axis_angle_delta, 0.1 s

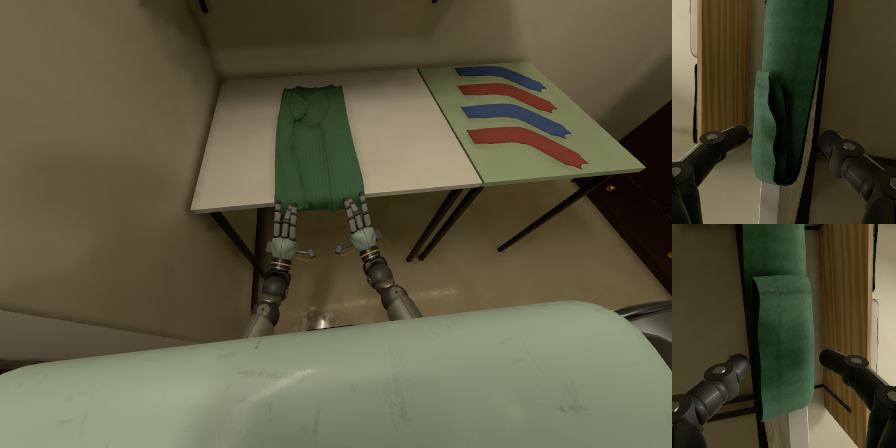R 544 -97 723, 93 27 24, -25 0 97, 55, tips 0 -37 145, 23 102 130, 0 36 147, -23 103 129. L 539 84 722, 93 -26 24, 25 0 -97, 55, tips 0 37 145, 23 -101 130, 0 -35 146, -23 -99 132. Base. Head -6 59. Camera 119 -7 1334, 51 -6 -86, -11 -99 0

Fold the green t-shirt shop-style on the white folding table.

right position: 0.3 0.0 0.1; gripper: 5.6; thumb: 0.0 0.0 0.0; index: 0.0 0.1 0.0; middle: 0.0 0.0 0.0; ring: 0.0 0.0 0.0
left position: 0.3 0.1 0.0; gripper: 5.5; thumb: 0.0 0.0 0.0; index: 0.0 -0.1 -0.1; middle: 0.0 0.0 0.0; ring: 0.0 -0.3 -0.3
base: 0.0 0.0 0.0
